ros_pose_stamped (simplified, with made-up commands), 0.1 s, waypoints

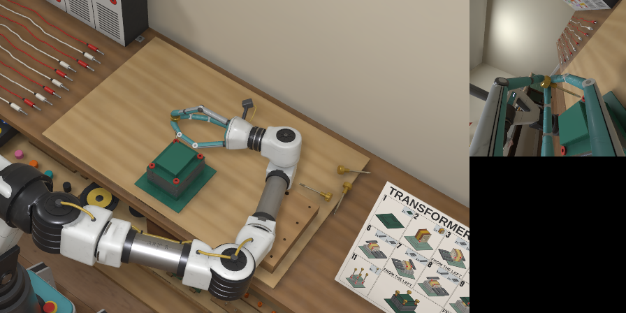R 523 -190 993, -28 96 -11, 1 -11 -99, 12, tips 0 -14 199, 10 5 198, -10 6 198. Base. Camera -334 -905 2343, 51 31 -80, 59 -80 6
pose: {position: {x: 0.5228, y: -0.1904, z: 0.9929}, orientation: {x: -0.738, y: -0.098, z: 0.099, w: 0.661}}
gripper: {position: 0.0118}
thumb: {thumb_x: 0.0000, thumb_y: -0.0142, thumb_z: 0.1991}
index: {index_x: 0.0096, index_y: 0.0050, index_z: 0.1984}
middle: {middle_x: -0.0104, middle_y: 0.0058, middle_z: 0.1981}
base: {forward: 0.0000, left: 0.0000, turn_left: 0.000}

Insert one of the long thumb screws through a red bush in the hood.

pose: {position: {x: 0.5232, y: -0.1887, z: 0.9846}, orientation: {x: -0.733, y: -0.105, z: 0.092, w: 0.665}}
gripper: {position: 0.0003}
thumb: {thumb_x: 0.0000, thumb_y: 0.0035, thumb_z: 0.1934}
index: {index_x: -0.0014, index_y: -0.0090, index_z: 0.1924}
middle: {middle_x: 0.0007, middle_y: -0.0079, middle_z: 0.1918}
base: {forward: 0.0000, left: 0.0002, turn_left: 0.000}
